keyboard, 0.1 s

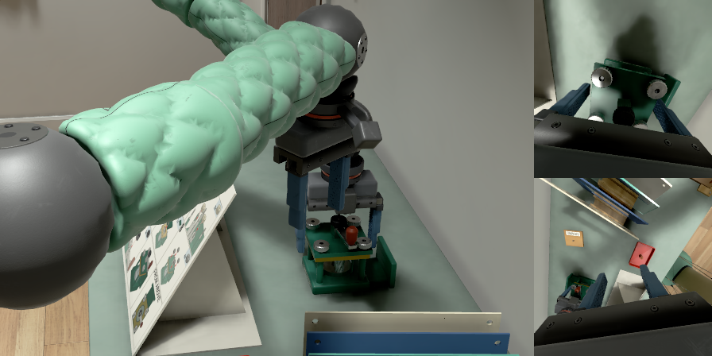R 73 532 938, 0 100 0, -72 0 -70, 58. L 132 774 1253, 0 100 0, 99 0 16, 110. Camera 845, 1 46 89, 100 -2 0

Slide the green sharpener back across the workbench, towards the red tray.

L> x30
